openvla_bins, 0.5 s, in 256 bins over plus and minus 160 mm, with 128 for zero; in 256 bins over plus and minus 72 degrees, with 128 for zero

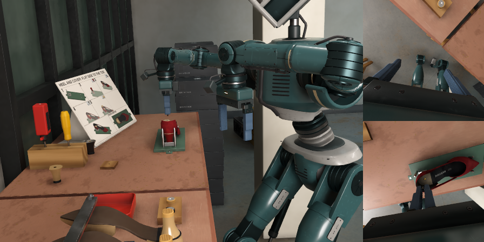R -53 -39 1609, 4 97 24, 3 -25 97, 8. L 145 26 1142, 6 97 25, -43 -20 88, 110. Base. Camera 503, -5 -97 -25

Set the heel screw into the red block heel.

130 133 130 128 126 127 0 128 128 128 128 128 128 255 128 128 128
